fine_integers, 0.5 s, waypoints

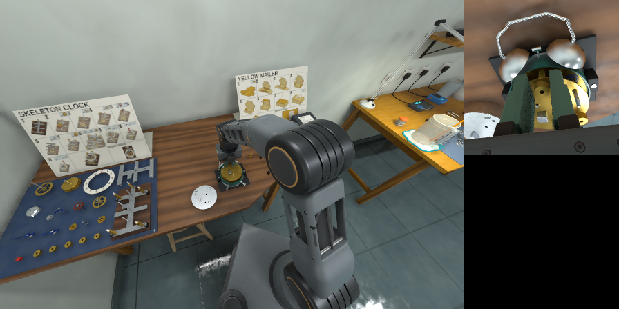R 394 320 73, 0 1 -100, 51 -86 -1, 20. Base. Head 17 52. Camera 12 189 643, 59 18 -79, 29 -96 0
39351,31981,7295,-30231,-8299,-47,1977,0,0,0,2975,9090

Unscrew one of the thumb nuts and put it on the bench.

39356,31992,7277,-30441,7452,12,1977,5,1,1,2973,9089
